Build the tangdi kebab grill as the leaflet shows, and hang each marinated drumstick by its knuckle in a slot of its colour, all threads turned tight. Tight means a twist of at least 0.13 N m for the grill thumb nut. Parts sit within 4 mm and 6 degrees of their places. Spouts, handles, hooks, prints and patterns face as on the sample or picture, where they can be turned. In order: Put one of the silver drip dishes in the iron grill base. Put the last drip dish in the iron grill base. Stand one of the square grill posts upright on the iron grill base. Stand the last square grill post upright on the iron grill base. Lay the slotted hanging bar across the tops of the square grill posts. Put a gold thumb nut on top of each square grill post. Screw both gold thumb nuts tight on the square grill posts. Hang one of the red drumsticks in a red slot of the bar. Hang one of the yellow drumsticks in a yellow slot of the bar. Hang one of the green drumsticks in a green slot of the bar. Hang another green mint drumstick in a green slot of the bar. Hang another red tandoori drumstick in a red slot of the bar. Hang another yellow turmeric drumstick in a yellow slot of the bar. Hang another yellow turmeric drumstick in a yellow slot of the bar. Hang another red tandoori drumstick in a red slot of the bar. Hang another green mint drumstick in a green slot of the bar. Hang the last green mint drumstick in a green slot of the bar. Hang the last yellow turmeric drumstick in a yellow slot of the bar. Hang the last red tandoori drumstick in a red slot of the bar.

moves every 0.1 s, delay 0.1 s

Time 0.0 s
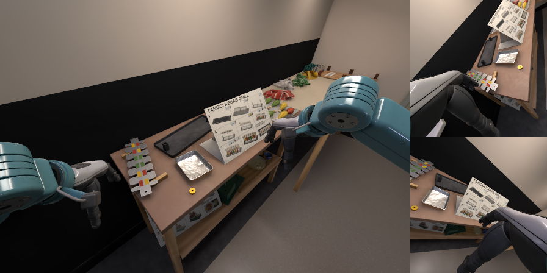C536 R550578336500600500490500599096t515488623i521606624m504606625e613560283 L441587306500600500510500401096t515512623i521394624m504394625e386579261 E494536

hold
L497500500500497500500
L493500501499493499500e494493498
L487500501499488498500e488486496
L482501501499484498500e485481494
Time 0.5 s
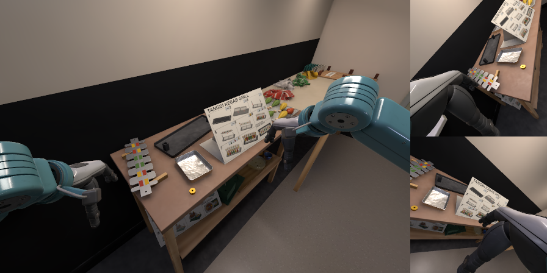C536 R550578336500600500490500599096t515488623i521606624m504606625e613560283 L438587306501600499519499402096t515512623i521394624m504394625e384577260 E494536

L480503501498482498500e485482493
L480504500498481498500e487482492
L480506498498480498500e487486491
L480508496499480498500e489487490
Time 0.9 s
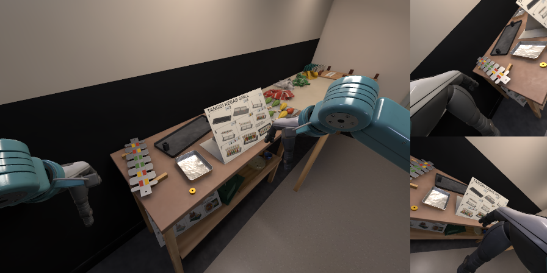C536 R550578336500600500490500599096t515488623i521606624m504606625e613560283 L430589306505600497545496411096t515512623i521394624m504394625e378570257 E494536

L481512495498481497500e489491488
L481513495498481497500e491493488
L481515493498481498500e491495487
L481517492499481498500e491491486
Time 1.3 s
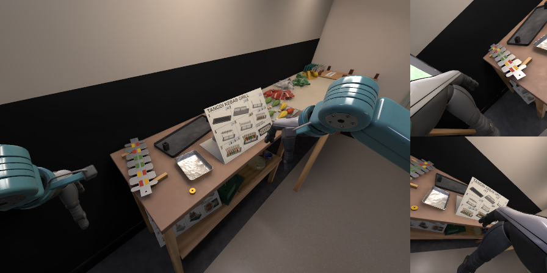C536 R550578336500600500490500599096t515488623i521606624m504606625e613560283 L421595303510599497570491429096t515512623i521394624m504394625e374566252 E494536

L481518491498481498500e491488487
L481517491498481498500e491487488
L482517492498481498500e492487489
L481518492498481498500e494492489
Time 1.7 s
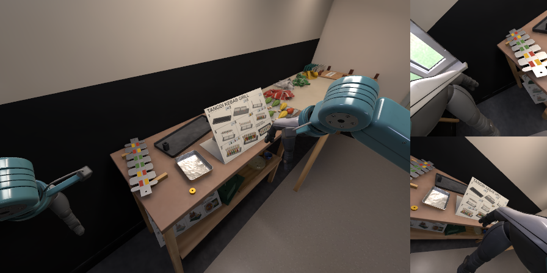C536 R550578336500600500490500599096t515488623i521606624m504606625e613560283 L414602300513599498585487449096t515512623i521394624m504394625e370561246 E494536

L481518491498481498500
L482518491498481498500
L484514493499484498500
L488511495499488499500
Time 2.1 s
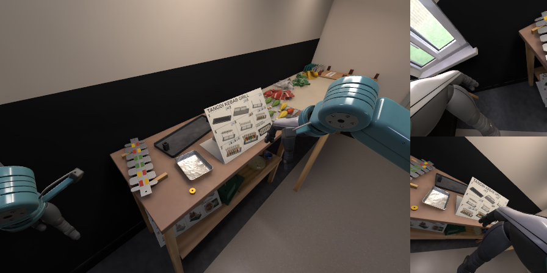C536 R550578336500600500490500599096t515488623i521606624m504606625e613560283 L407609297517599499595483473096t515512623i521394624m504394625e369561242 E494536

L493507496500492499500
L497503498
hold
hold
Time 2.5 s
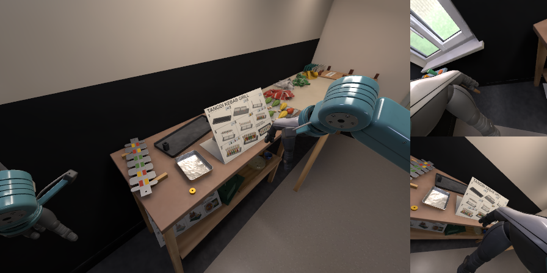C536 R550578336500600500490500599096t515488623i521606624m504606625e613560283 L405610296518598501596482480096t515512623i521394624m504394625e368561240 E494536

hold
B502497501
B506491503
L501500501 B510485506
B514480508
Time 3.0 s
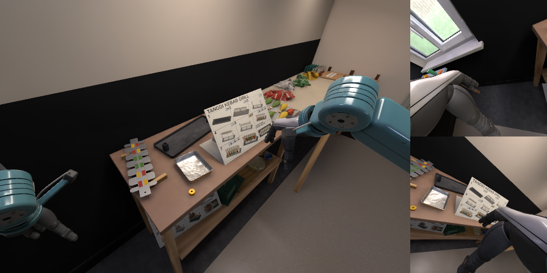C536 R550578336500600500490500599096t515488623i521606624m504606625e614560283 L405610296518598501596482480096t515512623i521394624m504394625e368561240 E494536

B517475511
B521470513
B524465514
B527460516
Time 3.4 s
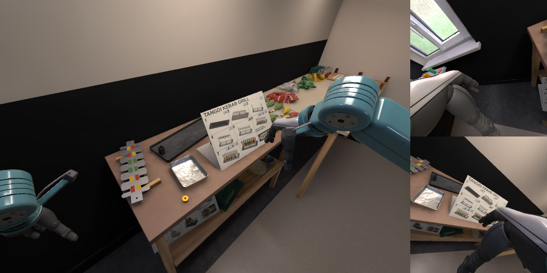C536 R550578336500600500490500599096t515488623i521606624m504606625e614560283 L405610296518598501596482480096t515512623i521394624m504394625e369561241 E494536

B530456518
B533453519
B535450520
B537447522
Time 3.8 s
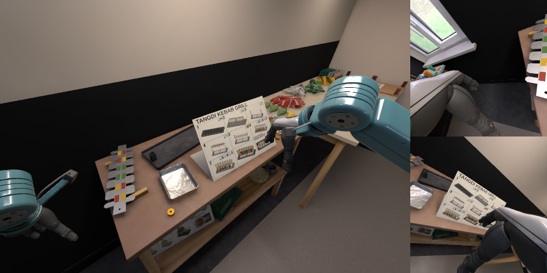C536 R550578336500600500490500599096t515488623i521606624m504606625e614560283 L405610296518598501596482480096t515512623i521394624m504394625e368561240 E494536

B539445523
B540443523
B541442524
B542441524
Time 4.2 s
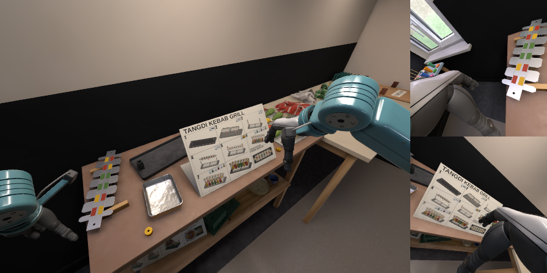C536 R550578336500600500490500599096t515488623i521606624m504606625e613560283 L405610296518598501596483480096t515512623i521394624m504394625e368561240 E494536

B542441524
B541442524
B540443524
B539444523
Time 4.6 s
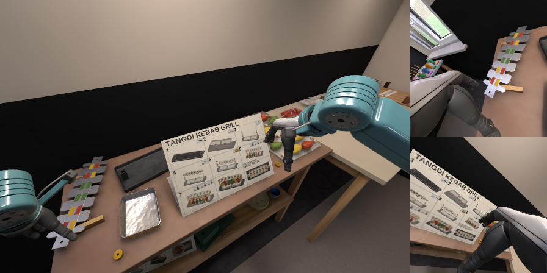C536 R550578336500600500490500599096t515488623i521606624m504606625e613560283 L405610296518598501596483480096t515512623i521394624m504394625e368561240 E494536

B538446522
B536448521
B534451520
B531455519
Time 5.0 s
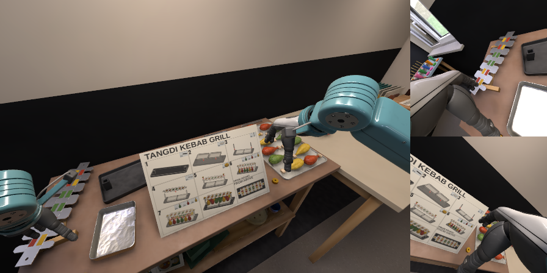C536 R550578336500600500490500599096t515488623i521606624m504606625e613560283 L405610296518598501596483480096t515512623i521394624m504394625e368561240 E494536

B529459517
B526463515
B522468513
B518473511
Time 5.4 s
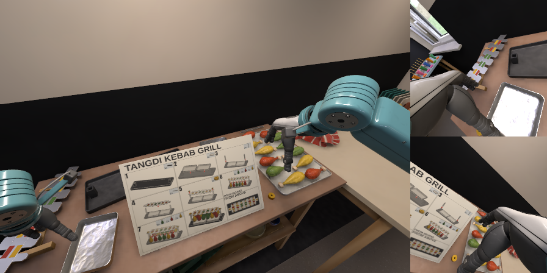C537 R550578336500600500490500599096t515488623i521606624m504606625e613560283 L405610296518598500596483480096t515512623i521394624m504394625e368561240 E494536

B515478509
B512483507
B508489505
B504494502
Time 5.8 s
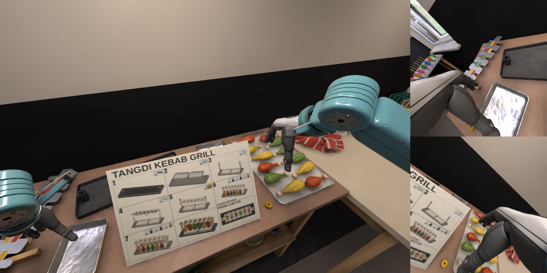C537 R550578336500600500490500599096t515488623i521606624m504606625e613560283 L405610296518598500596483480096t515512623i521394624m504394625e368561240 E494536

hold
hold
hold
hold
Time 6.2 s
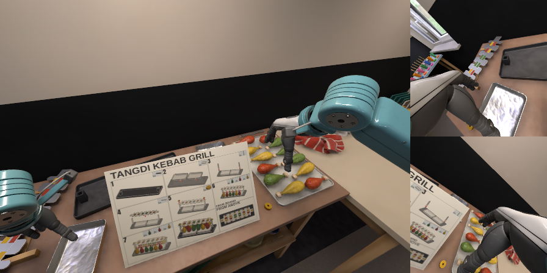C536 R550578336500600500490500599096t515488623i521606624m504606625e614560283 L405610296518598501596483480096t515512623i521394624m504394625e368561240 E494536

L499501500500499500500m500501500
L495505499500495499500t500494501i500506501m500506500
L490510497499491499500t500489501i500511501m500512500
L485516495498486499500t500489501i500512501m500512500
L481520495498482498500t500487500i500512500m500512500
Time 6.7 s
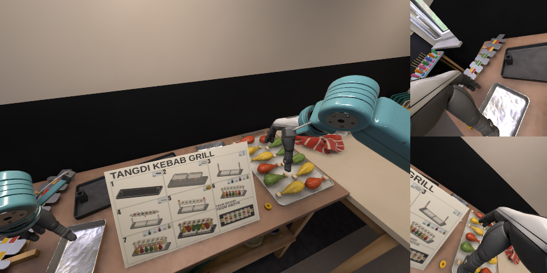C536 R550578336500600500490500599096t515488623i521606624m504606625e613560283 L402613295519598501598481488087t515504624i521403626m504402625e368561239 E494536

L479522495498481497500t500488500i500511500m500512500
L479521495499481498500t500488500i500511500m500512500
L483517495499485499500t500487500i500511500m500512500
L488512496499489499500t500489500i500511500m500512500
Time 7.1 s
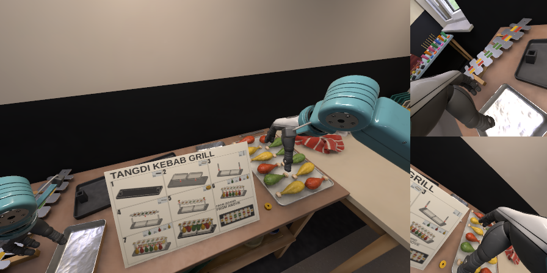C536 R550578336500600500490500599096t515488623i521606624m504606625e613560283 L394622293521598504596478515059t515490624i521417626m504417625e367561236 E494536

L494506498499494499500t500490500i500512500m500512500
Lt500491500i500513500m500512500
Lt500491500i500513500m500512500
L500500500t500490500i500506500m500505500
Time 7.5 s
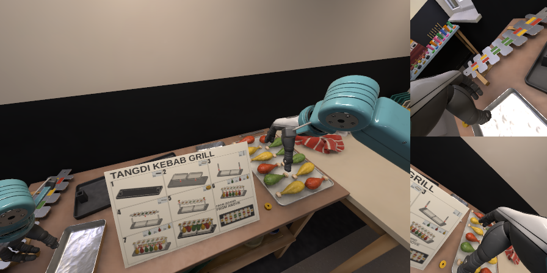C536 R550578336500600500490500599096t515488623i521606624m504606625e613560283 L392624292522597505595477523032t515478625i521432626m504431625e367561235 E494536

Lt500491500i500505500m500505500
Lt500492498i500508498m500504499
Lt500499500i500502500m500502500
Lt500495499i500504499m500502499
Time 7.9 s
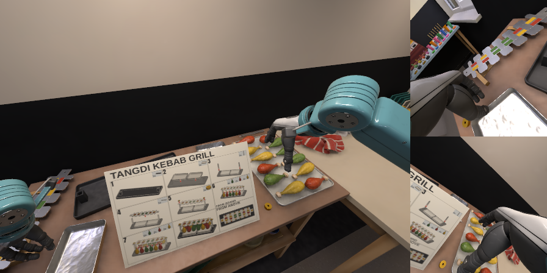C536 R550578336500600500490500599096t515488623i521606624m504606625e613560283 L392624292522597505595477523013t515468624i521441625m504438625e367561235 E494536

Lt501485495i499508497m500505498
Lt500499500i500500499m500501500
Lt500504501i500495501m500499501
Lt499509503
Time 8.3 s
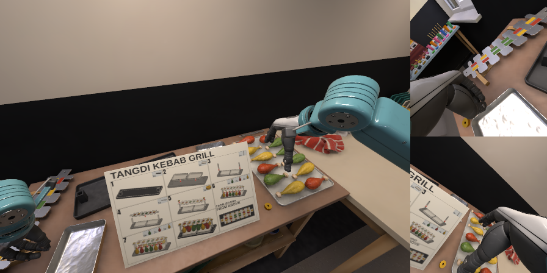C536 R550578336500600500490500599096t515488623i521606624m504606625e613560283 L392624292522597505595477523004t516461622i521444623m504441624e367561235 E494536

hold
Lm500499500
hold
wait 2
L502512501
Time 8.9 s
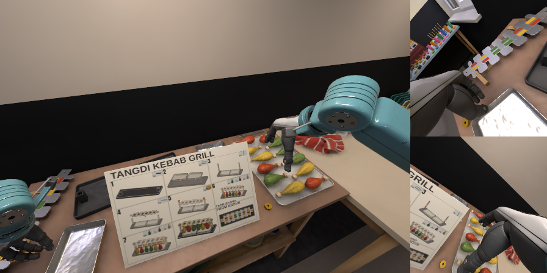C536 R550578336500600500490500599096t515488623i521606624m504606625e613560283 L392624292522597505595477523015t515468624i521438625m504438625e367561235 E494536

L503524501
L503529501501500501500
L501525500
L501515500
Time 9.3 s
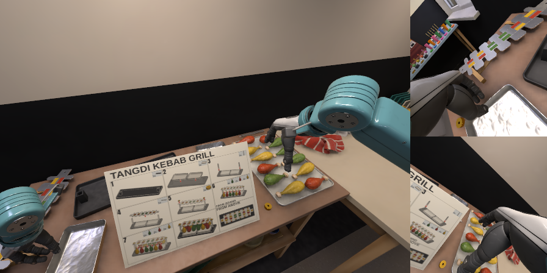C536 R550578336500600500490500599096t515488623i521606624m504606625e613560283 L393633293521598505595478522015t515468624i521438625m504438625e369566236 E494536

hold
hold
Lt500497500i500502500m500503500
Lt500494500i500505500m500505500
hold
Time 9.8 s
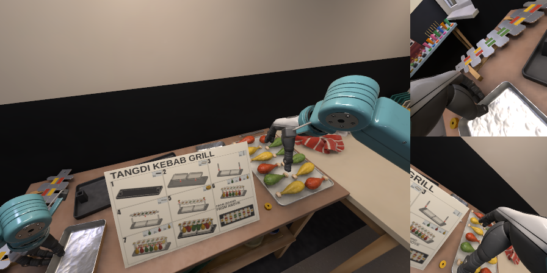C536 R550578336500600500490500599096t515488623i521606624m504606625e613560283 L393636293521598506595478522013t515467625i521439625m504440625e369567236 E494536

Lt500495500i500505500m500505500
Lt500495500i500505500m500505500
Lt500495500i500505500m500505500
L500498500t500497500i500505500m500502500
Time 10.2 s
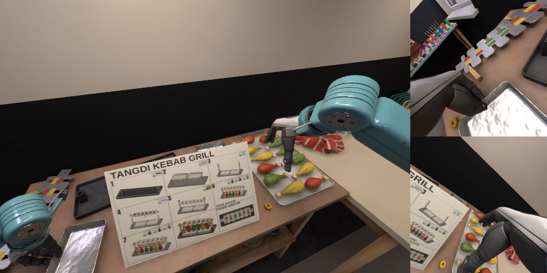C536 R550578336500600500490500599096t515488623i521606624m504606625e613560283 L393636293521598506595478522001t515461625i521445626m504445626e369567236 E494536

L500487500t500496498i500502499m500501499
L500476500t501492497i500504498m500502498
L500471500t501490496i500504497m500503498
L500473500
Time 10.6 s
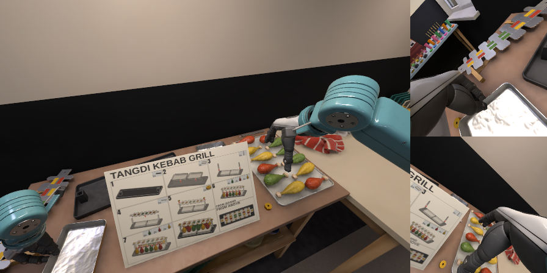C536 R550578336500600500490500599096t515488623i521606624m504606625e613560283 L393629293521598506595478522000t515461625i521446625m504446625e368564236 E494536

L500483500t501490497i499505498m500504499
Li499506498
hold
L500500500
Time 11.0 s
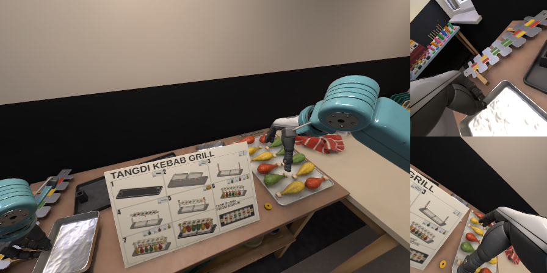C536 R550578336500600500490500599096t515488623i521606624m504606625e613560283 L393623293521598506595478522000t515460624i521446625m504447626e368562236 E494536

hold
hold
hold
L500499508500504499500
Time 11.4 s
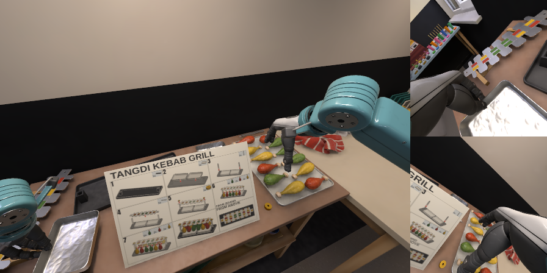C536 R550578336500600500490500599096t515488623i521606624m504606625e613560283 L393623293521598506595478522000t515460624i521446625m504447626e368562236 E494536

L501498517499509499500
L502497526499513500500
L502496531500516500500e506503518
L502495534501518500500
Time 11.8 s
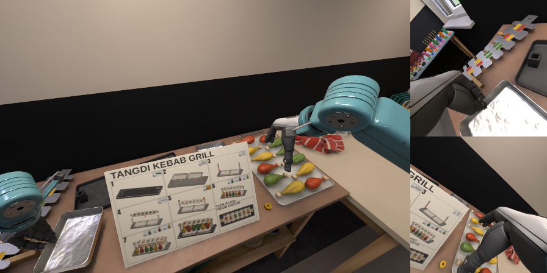C536 R550578336500600500490500599096t515488623i521606624m504606625e613560283 L393622300522597502597478509000t515460624i521446625m504447626e370564241 E494536

L502495535500519499500
L503496535500519499500
L503495535500519500500
L502495535501518500500
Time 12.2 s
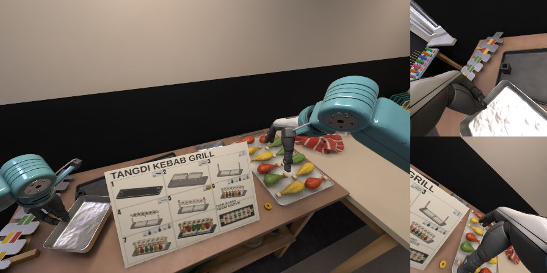C536 R550578336500600500490500599096t515488623i521606624m504606625e613560283 L394621315523597495596476483000t515460624i521446625m504447626e373566249 E494536

L502495535501518500500
L502496535500519499500
L503496535500519499500
L503495535500518500500
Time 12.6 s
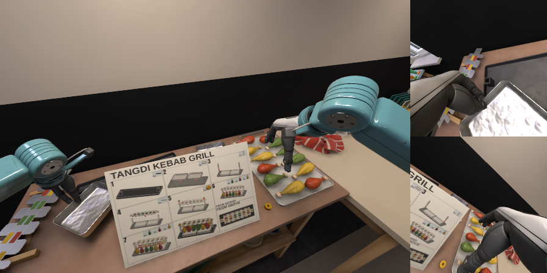C536 R550578336500600500490500599096t515488623i521606624m504606625e613560283 L395619329522597489587476458000t515460624i521446625m504447626e377567258 E494536

L503496535501518500500
L502498535501519500500
L502500534500519499500e514495521
L503503534500518499500
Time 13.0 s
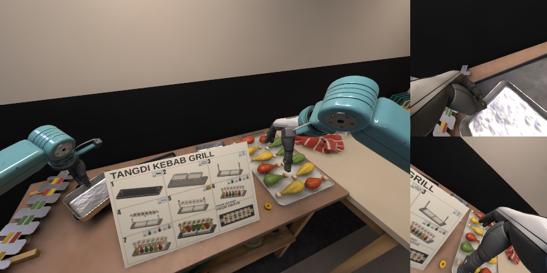C536 R550578336500600500490500599096t515488623i521606624m504606625e613560283 L396618344518597483573475436000t515460624i521446625m504447626e384566267 E494536

L503505535500518500500
L503508535501519500500
L503512534501518500500
L502520527501515500500
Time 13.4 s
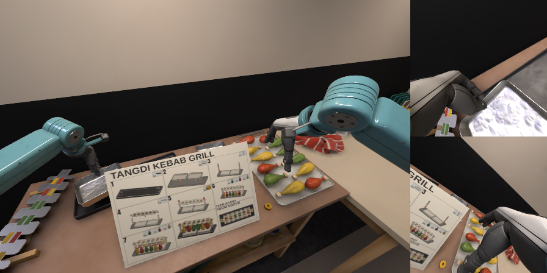C536 R550578336500600500490500599096t515488623i521606624m504606625e613560283 L397620358514597479553474419000t515460624i521446625m504447626e394565277 E494536

L502527520500511500500
L501528510
L501524504
L499515500
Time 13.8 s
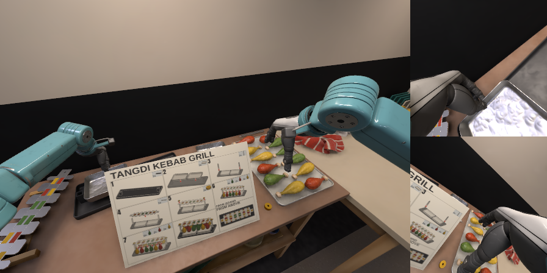C536 R550578336500600500490500599096t515488623i521606624m504606625e613560283 L398631365512597477542474413000t515460624i521446625m504447626e403567283 E494536

hold
L500501500
Lt500491497m501504498
hold
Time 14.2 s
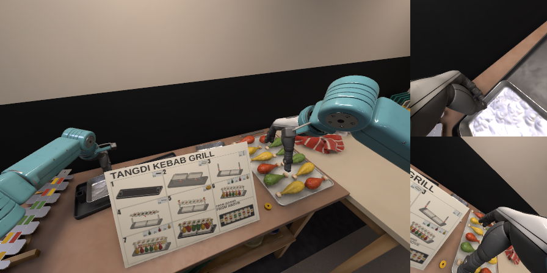C536 R550578336500600500490500599096t515488623i521606624m504606625e613560283 L398633365511597477543474413000t515460624i521446625m504447626e404568283 E494536

hold
hold
L501504498500502501500
L502507497500503501500t500493498i500504499m500503499
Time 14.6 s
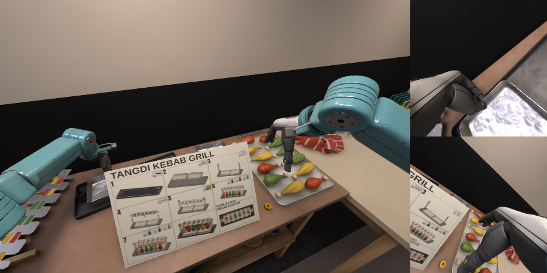C536 R550578336500600500490500599096t515488623i521606624m504606625e613560283 L398633365511597477543474413000t515460624i521446625m505447625e404568283 E494536

L501506498t500498499i500501499m500501499
Lt500501500i500499500m500499500
Lt500501500m500498500
Lt500501500i500498500m500497500
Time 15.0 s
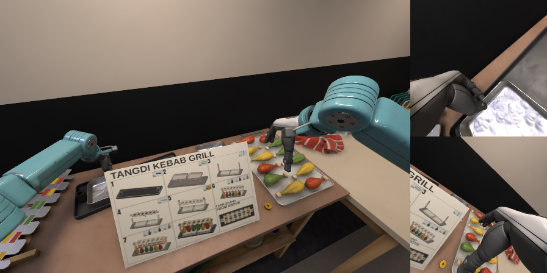C536 R550578336500600500490500599096t515488623i521606624m504606625e613560283 L398635364510597477541475412000t515462625i521445625m505447625e403569282 E494536

Lt500502500i500497500m500496501
Lm500495501
Li500499500
L500499500t500502500i500499501m500493502
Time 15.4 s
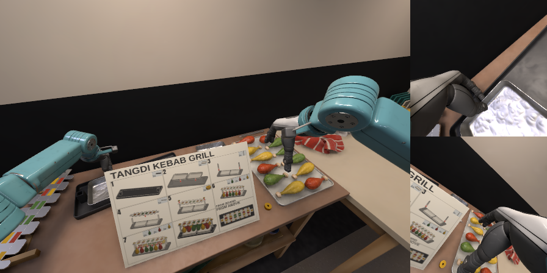C536 R550578336500600500490500599096t515488623i521606624m504606625e613560283 L398635364510597477541475412004t515464625i521443625m505446624e403569282 E494536

L500490500i500498500m500492502
L499481500m500492502
L500476500t500501500m500497501
L500478500m500501500
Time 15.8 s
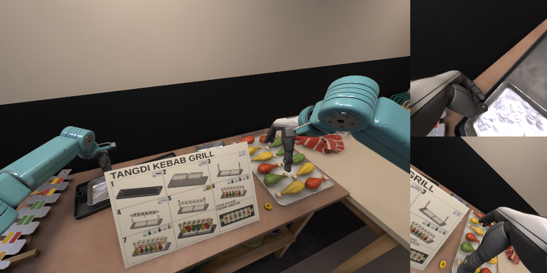C536 R550578336500600500490500599096t515488623i521606624m504606625e613560283 L398627364510597477541475412011t515465625i521441625m505438626e401567281 E494536

L500486501m500503499
hold
hold
hold
hold
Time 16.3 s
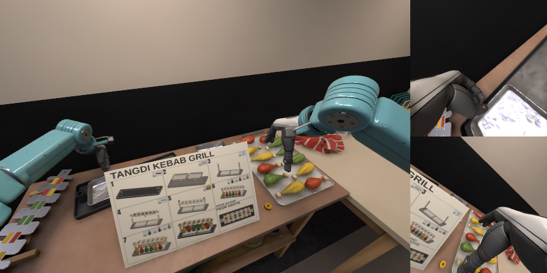C536 R550578336500600500490500599096t515488623i521606624m504606625e613560283 L398625364510597477541475412009t515465625i521441625m504441625e400566281 E494536

Lm499500500
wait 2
L500490494501502500500
L500479487503503501500e473494483
L498467479504505501500
L499461474504506501500
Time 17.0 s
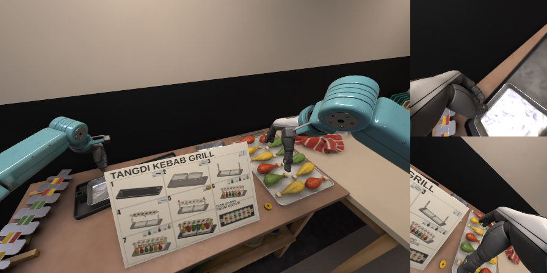C536 R550578336500600500490500599096t515488623i521606624m504606625e613560283 L398617360508598480537478410010t515465625i521441625m504441625e391564275 E494536

L499456472504506501500
L499455472504506501500
L499454472504507500500
L499454472505507500500
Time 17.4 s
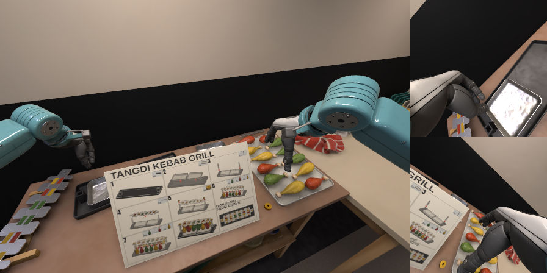C536 R550578336500600500490500599096t515488623i521606624m504606625e613560283 L398599348504599486529485405010t515465625i521441625m504441625e379558264 E494536

L499454472505507501500
L499454472504506501500
L499454472504506501500
L499454472504507501500
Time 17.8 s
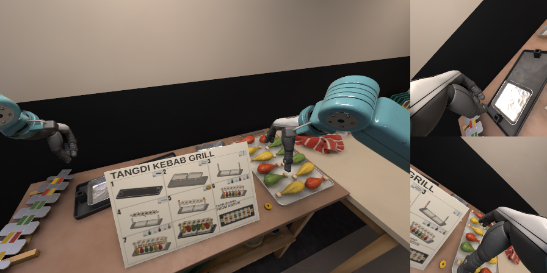C536 R550578336500600500490500599096t515488623i521606624m504606625e613560283 L397580337502600493520493402010t515465625i521441625m504441625e372552253 E494536

L499456472504507501500
L499458474504506500500e491483480
L499467479503505500500
L499476485502504500500
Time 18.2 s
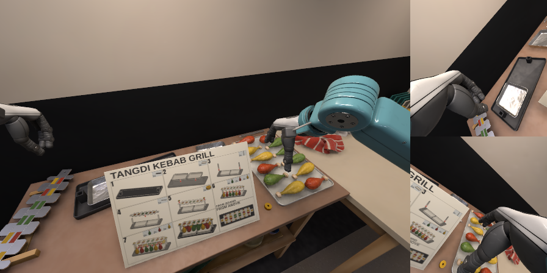C536 R550578336500600500490500599096t515488623i521606624m504606625e613560283 L397563326500600499512499401010t515465625i521441625m504441625e368546245 E494536

L499488493501502500500
L500495498
hold
L500500500
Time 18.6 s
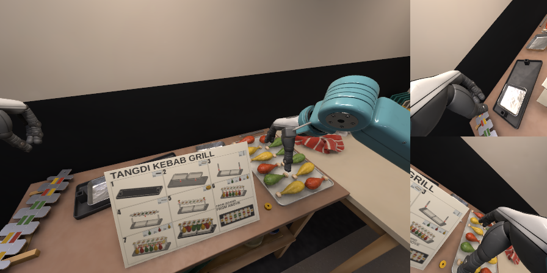C536 R550578336500600500490500599096t515488623i521606624m504606625e613560283 L397560324500600500510500400010t515465625i521441625m504441625e367545244 E494536

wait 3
R501501501
R503502502500501501500
R507504504499503502500e501508496
R511507506499505503500e501514494
